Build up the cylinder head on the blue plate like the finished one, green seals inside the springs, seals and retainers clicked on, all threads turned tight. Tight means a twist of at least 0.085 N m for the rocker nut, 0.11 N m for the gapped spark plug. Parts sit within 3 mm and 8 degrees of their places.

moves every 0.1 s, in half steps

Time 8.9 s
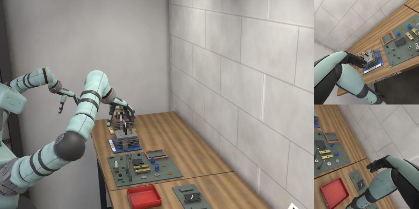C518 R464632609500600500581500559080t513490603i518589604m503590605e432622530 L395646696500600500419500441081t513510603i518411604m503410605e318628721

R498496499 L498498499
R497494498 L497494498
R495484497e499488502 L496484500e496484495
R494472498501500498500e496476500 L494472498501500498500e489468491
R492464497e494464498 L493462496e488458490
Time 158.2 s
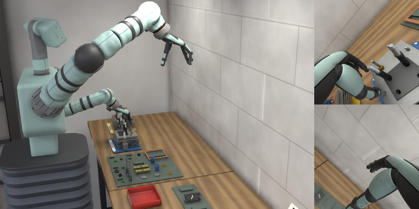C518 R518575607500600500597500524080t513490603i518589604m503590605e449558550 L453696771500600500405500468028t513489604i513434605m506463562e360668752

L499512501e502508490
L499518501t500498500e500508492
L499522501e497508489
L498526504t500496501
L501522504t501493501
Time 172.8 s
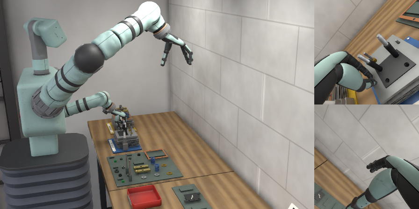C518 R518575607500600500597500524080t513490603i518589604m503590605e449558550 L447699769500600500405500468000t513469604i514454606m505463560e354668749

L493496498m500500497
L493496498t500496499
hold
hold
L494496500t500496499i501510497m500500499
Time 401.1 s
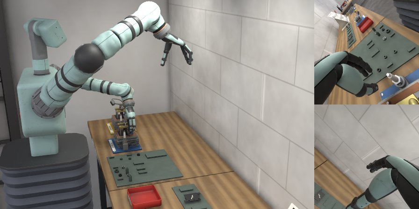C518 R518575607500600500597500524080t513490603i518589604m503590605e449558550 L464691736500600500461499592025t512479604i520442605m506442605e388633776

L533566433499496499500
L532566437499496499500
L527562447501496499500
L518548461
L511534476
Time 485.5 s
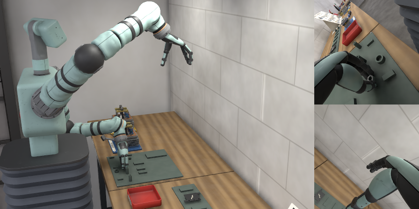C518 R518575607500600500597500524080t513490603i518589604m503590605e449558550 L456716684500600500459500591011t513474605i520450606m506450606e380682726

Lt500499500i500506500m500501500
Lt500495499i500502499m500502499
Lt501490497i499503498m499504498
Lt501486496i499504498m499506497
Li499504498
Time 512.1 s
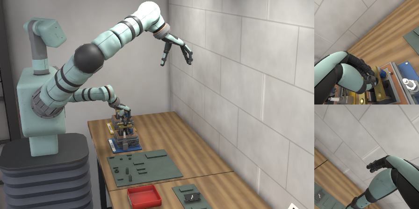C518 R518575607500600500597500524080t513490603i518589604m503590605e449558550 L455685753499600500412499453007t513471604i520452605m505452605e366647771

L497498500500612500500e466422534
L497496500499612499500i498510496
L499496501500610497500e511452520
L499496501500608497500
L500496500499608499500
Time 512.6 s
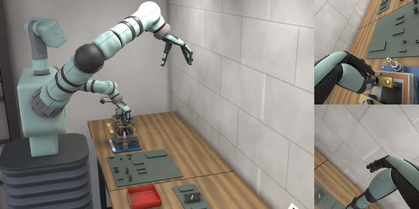C518 R518575607500600500597500524080t513490603i518589604m503590605e449558550 L455685753499600501416499554006t513470604i521452605m505451605e365632778

L500496500499610499500
L500496500499610499500
L499496499500612500500
L499496499500612500500
L499496499500610500500t500493498i498505498m500504498
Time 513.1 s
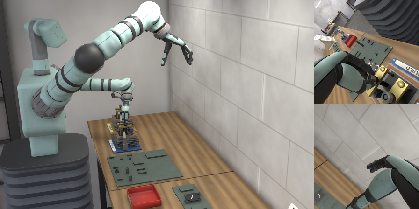C518 R518575607500600500597500524080t513490603i518589604m503590605e449558550 L455685753500600500504500600006t513470604i521452605m505451605e387635776

L497496497501610499500t501500500i500499500m500501500
L499494499501562499500t501501500m500499500
L499496499500472500500t501501500i500498500m500498500
L496496498500412500500t500502500i500499500m500498500e436516511
L496496501500392500500t500502500i500498500m500497500
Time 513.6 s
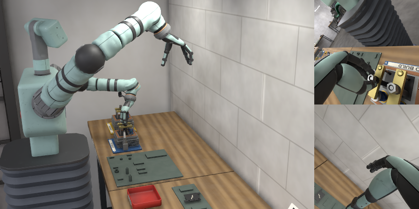C518 R518575607500600500597500524080t513490603i518589604m503590605e449558550 L455685753500600500519500598011t513473604i521449606m505450605e390635775

L496498501500390500500t500505500i500494500m500494500
L497498500500390500500i499494500
L501496499500390500500t500503501i499496500
L501496499501390499500t500501500e428478505
L499498499500390497500
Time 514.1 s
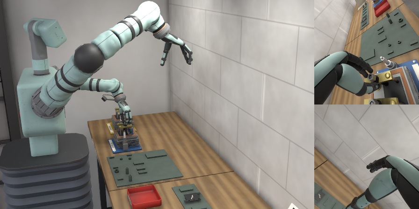C518 R518575607500600500597500524080t513490603i518589604m503590605e449558550 L455685754499600501424498565022t513478605i521444606m505444606e368632778

L496498496499390499500e459492497
L497496494499392499500
L499496496500392497500
L501496499501390499500
L500496500501388499500e543588464
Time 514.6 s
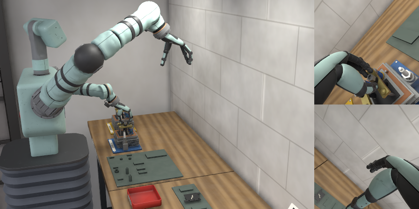C518 R518575607500600500597500524080t513490603i518589604m503590605e449558550 L455685753499600499405499469021t513478604i521444606m505444606e364640775

L500496500503388500500
L499496499503388500500
L500496497503414500500
L500494497504460502500
hold
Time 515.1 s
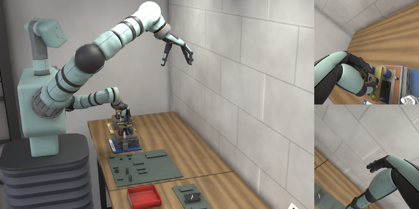C518 R519575607500600500597500524080t513490603i518589604m503590605e449558550 L455685753500600499458500409021t513478604i521444606m505444606e379659763

L496498498
hold
hold
hold
hold
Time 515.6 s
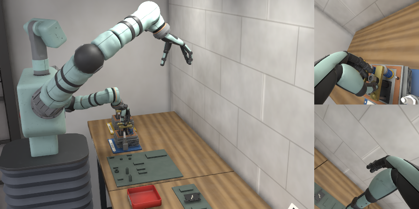C518 R518575607500600500597500524080t513490603i518589604m503590605e449558550 L455685753500600500458500409021t513478604i521444606m505444606e379660762

hold
hold
hold
hold
L499498499t500498501i499504500m500503500
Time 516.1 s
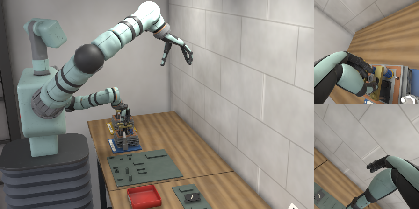C518 R518575607500600500597500524080t513490603i518589604m503590605e449558550 L455685753500600500458500409021t513478604i521444606m505444606e379660762

L499500499t500495501i499507500m500505500
Lt500495500m500506500
Lt499493500i500507500m500506500
Lt499494500i500507500m500506500
Lt500499499i500502499m500506499
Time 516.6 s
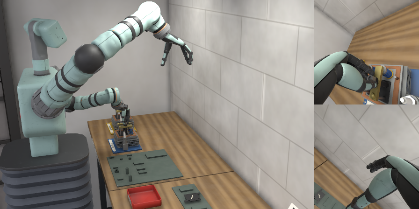C518 R518575607500600500597500524080t513490603i518589604m503590605e449558550 L455685753500600500458500409009t513473606i521451607m505451606e379660762

Lt500496498i499505498m500501499
Lt501489496i499507497m500503497
Lt501483495i498510497m500505497
Lt502482494i498510496m500507497
L497496500500508500500t502482494
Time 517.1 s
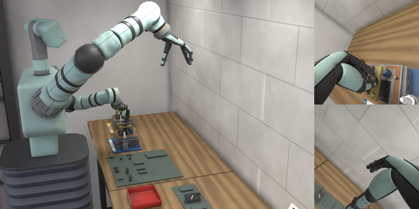C518 R518575607500600500597500524080t513490603i518589604m503590605e449558550 L455685753499600500457500410006t513471605i521453606m505452605e379660762

L497496500499546499500i497510496
L497496500499586499500
L499496501500606500500t502481493i497510496m499508496
L497496500499612499500
L497496500499614499500i498511496
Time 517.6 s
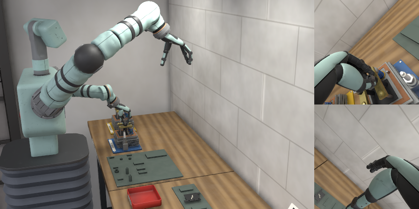C518 R518575607500600500597500524080t513490603i518589604m503590605e449558550 L454686753498600500404498473005t513470604i520452606m504452605e365641774

L499496499499612499500t501482493
L500496500499610499500
L499494501500608497500e524468511
L501494501500608497500
L501494499499610499500
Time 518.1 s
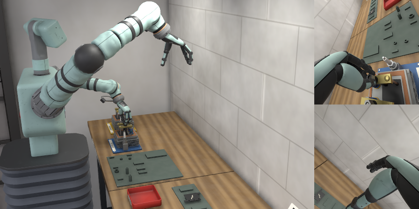C518 R518575607500600500597500524080t513490603i518589604m503590605e449558550 L454686753499600501428499570004t513469604i522453606m504452605e367628779

L500494497499610499500
L500494497499610499500
L500494497500612500500
L499494496500612500500t501488496i497508497m501507497
L497494494503612500500t500496499i499503499m500502499
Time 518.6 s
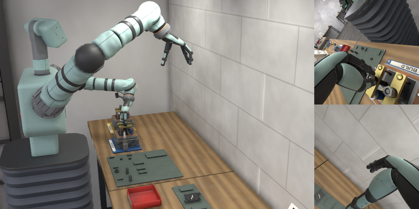C518 R518575608500600500597500524080t513490603i518589604m503590605e449558550 L455686753500600499525501597005t513470605i521453606m504452605e389633776

L499494496503596500500t500501500i500499500m500499500
L497494497501518501500i500498500
L497494497501436501500t500501500i500498500m500498500
L496496498503398500500t500501500i500498500m500497500
L496498501500390500500t500504499i500494499m500494500
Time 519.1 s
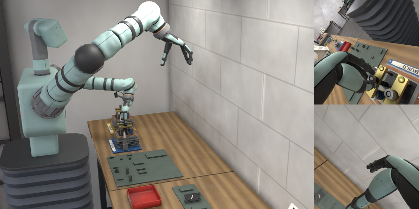C518 R518575607500600500597500524080t513490603i518589604m503590605e449558549 L455685753500600501498499600012t513474605i522450606m504449605e388633777

L497498500500390500500t500506499i499493499m500494500e411498510
L499498499500390500500t500505499m501496500
L499498499501390499500t500502500i499497500m501498500
L499498499501390499500
L497496497500394500500i499500500e457470504
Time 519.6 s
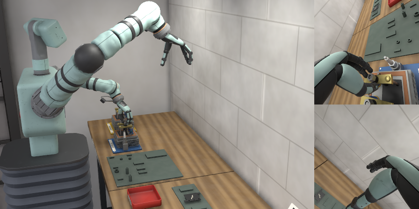C518 R518575607500600500597500524080t513490603i518589604m503590605e449558550 L455685753498600501412498548022t513478604i521443605m505444605e367626779

L497496494499396499500
L499498496500394497500
L500498497501392499500
L501496501501390499500e526588472
L500496500501388499500
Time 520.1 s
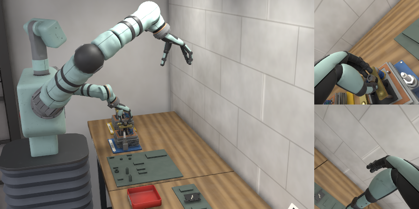C518 R518575607500600500597500524080t513490603i518589604m503590605e449558550 L455686753499600498413499450021t513478604i520443605m505444605e366638776

L499496499503388500500
L499496499504394502500
L500494497504434502500
L500496497504478502500
hold
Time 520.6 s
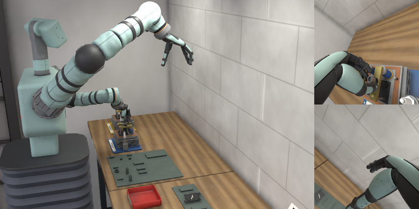C518 R518575607500600500597500524080t513490603i518589604m503590605e449558550 L455685753500600500458500409021t513478604i520443605m505444605e379655766

hold
L497498500500500500500
hold
Lt500495500i500504500m500505500
L499496499
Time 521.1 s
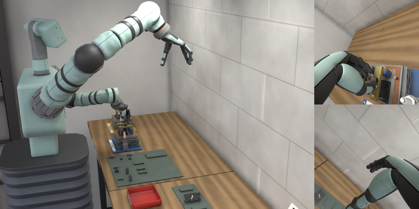C518 R518575607500600500597500524080t513490603i518589604m503590605e449558550 L455685753500600500458500409017t513476604i520445605m505446605e380655766

Li500504500m500505500
Lt500496500i500505500m500505500
Lt500496500m500505500
Lt500501500i500505500m500501500
Lt500499500i500501500m500501499
Lt500492498i499503499m500504498
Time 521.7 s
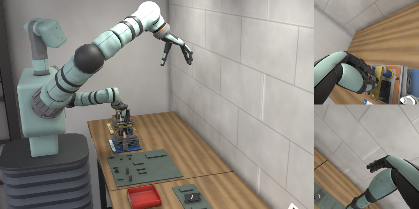C518 R518575607500600500597500524080t513490603i518589604m503590605e449558550 L455685753500600500458500409010t513473605i520450606m505451605e380655766

Lt501486496i499505498m500506497
Li499505498
L497498500500520500500t501487496i499506498m500506498
L497498500500564500500
L497498500500598500500t501487495m500507497
L497496500500610500500t501485495i498507498
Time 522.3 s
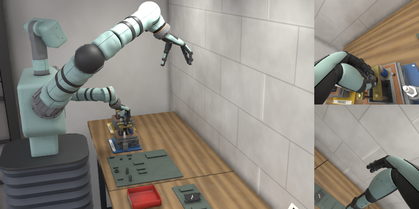C518 R518575607500600500597500524080t513490603i518589604m503590605e449558550 L455685753499600500425499434007t513471604i521451605m505452605e371645773

L499496499499612499500t501484494i498508497m499508496
L500498497499612499500t501484494i498510496m499509496
L499496499499608499500
L500494500500604497500
L501494501500600497500e524486505
